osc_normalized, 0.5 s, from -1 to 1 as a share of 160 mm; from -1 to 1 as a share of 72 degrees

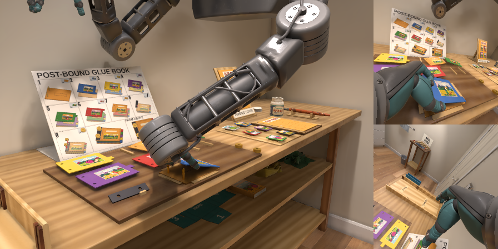R 506 -214 432, 0 0 -100, 100 0 0, 96, tips 15 -12 123, 21 106 124, 4 106 125, -13 107 122. L 363 98 59, -75 0 -66, 7 99 -8, 55, tips 15 -8 124, 21 -42 64, 4 -115 125, -10 -41 66. Base. Camera 883 596 333, -71 -67 -24, -69 73 0

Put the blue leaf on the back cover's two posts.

[0.000, 0.000, 0.000, 0.000, 0.000, 0.000, -1.00, 0.000, 0.000, 0.000, 0.000, 0.000, 0.000, 0.000, 0.000, 0.000, 0.000, 0.000, 0.000, -0.006, 0.000, -0.015, 0.001, -0.267, 0.000, 0.16, 0.000, 0.000, 0.000, 0.000, 0.000, 0.000, 0.000, 0.000, 0.000, 0.000, 0.000, 0.000, 0.000, 0.000, 0.000]
